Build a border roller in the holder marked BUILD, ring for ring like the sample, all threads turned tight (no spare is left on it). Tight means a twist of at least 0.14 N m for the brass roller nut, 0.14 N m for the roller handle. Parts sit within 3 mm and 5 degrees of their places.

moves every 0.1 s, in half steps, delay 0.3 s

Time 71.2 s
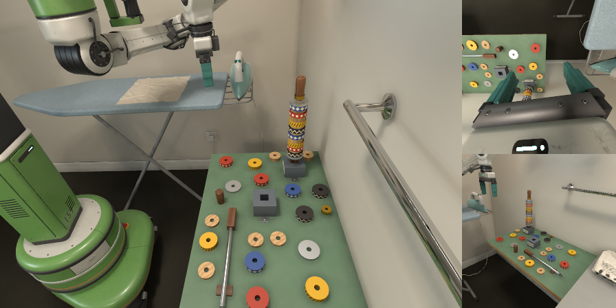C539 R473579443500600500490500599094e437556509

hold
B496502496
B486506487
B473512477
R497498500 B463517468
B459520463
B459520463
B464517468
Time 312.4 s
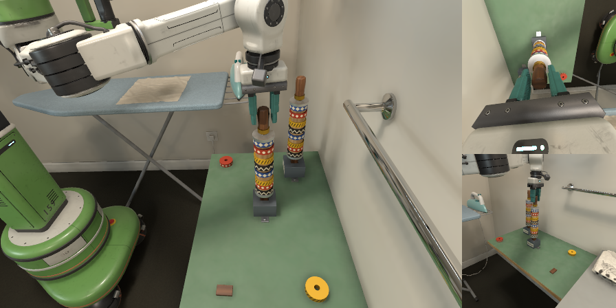C539 R510582379500600500400500498032e427533356

R498500501500508500500
R498500501500542500500
R500500500501580502500e499490502
R500500500501600502500
R500500500500604500500
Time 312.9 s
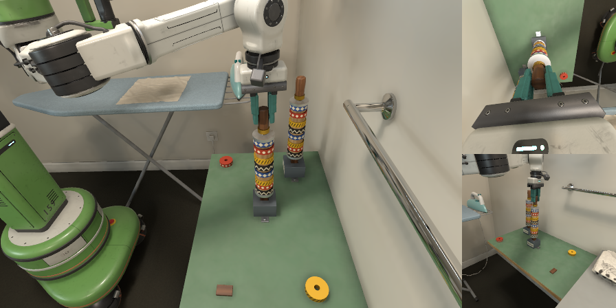C539 R510582379501600500400501504027e427533356

R498500501500604500500e498490501
R500500500500604500500
R500500500500604500500e499486502
R500500500500604500500
R500500500502604499500e499484502
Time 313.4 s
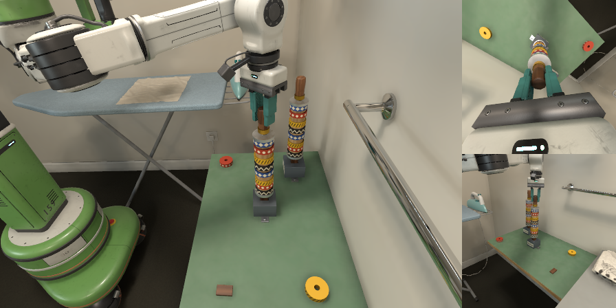C539 R510582379500600500441500581027e427530357

R500500500502604499500
R500500500500604500500
R501500502500604500500e499490502
R500500500502606499500
R500500500501606498500e499482502
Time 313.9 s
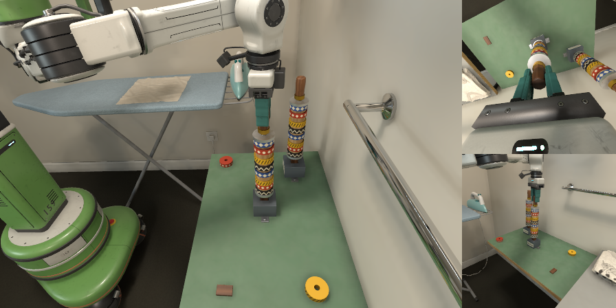C539 R510582379500600500531500595027e427527357

R500500500499604498500
R500500500500604500500e497480505
R500500500502608499500
R500500500500608500500
R499500502500608500500e500480508
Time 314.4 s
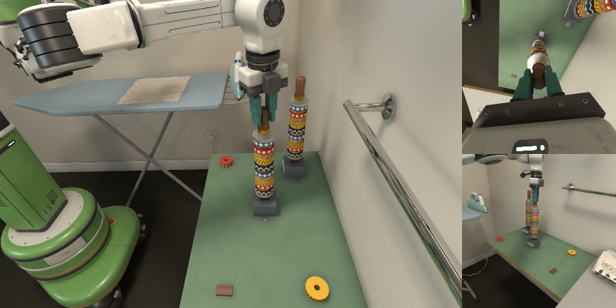C539 R510582379500600500595500531027e426523358

R501500502500600500510
R501498502500564500500
R500498500500526500500
hold
hold
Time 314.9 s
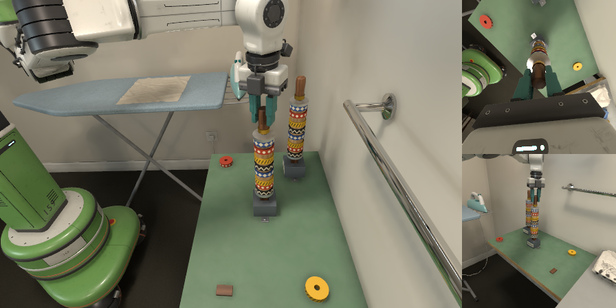C539 R510583379500600500583500445027e426519360

R500500500
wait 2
R498470501500500500508
R495442497500500500532
R475434486e472458496
R453448472e452462478
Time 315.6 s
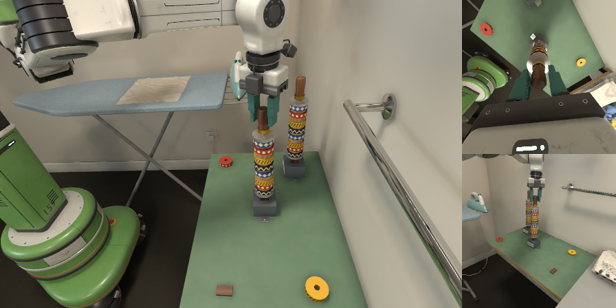C539 R510583379500600500580500440038e426518360

R435466460e437490453
R427480454e426502446
R422488452
R422488453
R435490460
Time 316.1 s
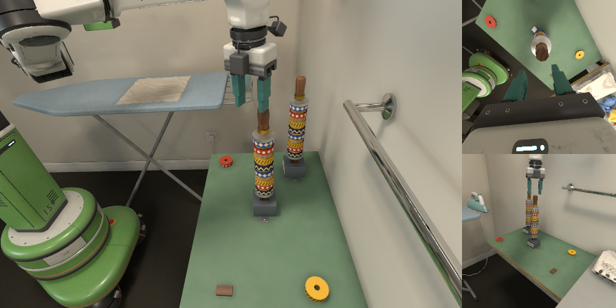C539 R501569374500600500580500440055e417511356

R450494469e447502475
R471496485e473508485
hold
hold
hold
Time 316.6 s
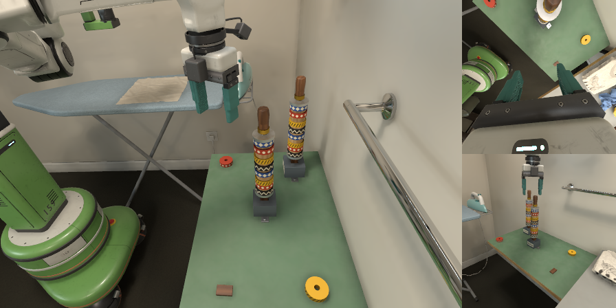C539 R483567363500600500580500440070e399510346

hold
R500500500
hold
hold
hold
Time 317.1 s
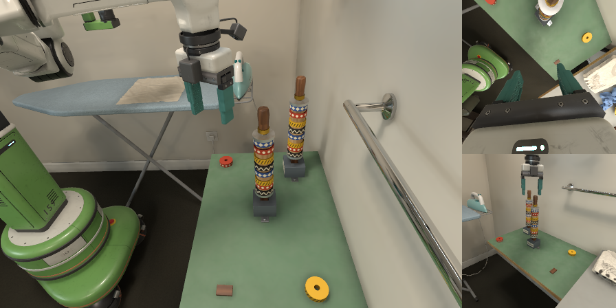C539 R482567363500600500580500440070e398511345

hold
hold
hold
hold
hold
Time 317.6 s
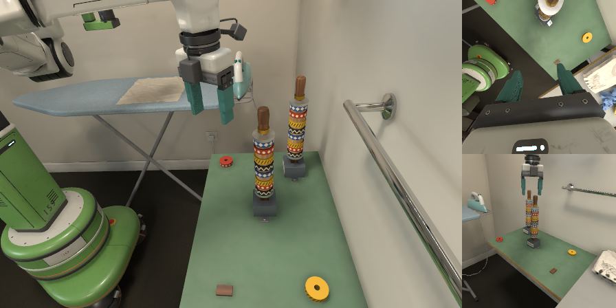C539 R482567363500600500580500440070e398511345

done
